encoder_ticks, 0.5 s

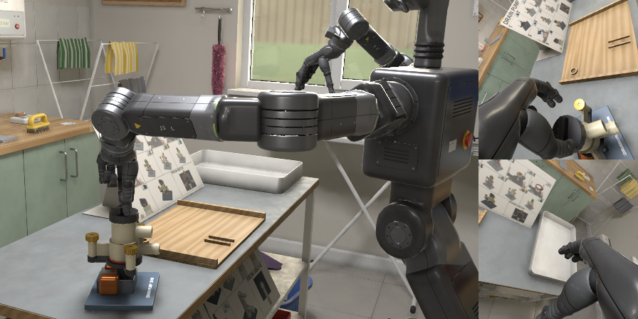R joints 97 51 -59 125 -102 106 -113, 392 -190 370, 0 0 -100, 100 0 0, 96, tips 15 -12 123, 21 106 124, 4 106 125, -13 107 122, -28 104 102. L joints 53 94 -56 77 126 -68 -64, 365 577 192, -1 0 -100, -76 65 1, 63, tips 15 -8 124, 23 -85 126, 6 -85 125, -10 -40 62, -22 -39 56. Torso joints 367. Base. Camera -451 1282 539, 59 -77 -23, -79 -61 4
3147,2628,1379,3467,886,3251,760,96,15,-12,123,21,106,124,4,106,125,-13,107,122,-28,104,102,2647,3121,1411,2929,3478,1270,1323,63,15,-8,124,23,-85,126,6,-85,125,-10,-40,62,-22,-39,56,367,0,0,2048

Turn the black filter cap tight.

3146,2630,1379,3466,886,3250,759,96,15,-12,123,21,106,124,4,106,125,-13,107,122,-28,104,102,2651,3079,1438,2911,3369,1348,1530,51,14,-9,125,23,-86,126,6,-85,126,-10,-40,66,-21,-39,60,367,0,0,2048
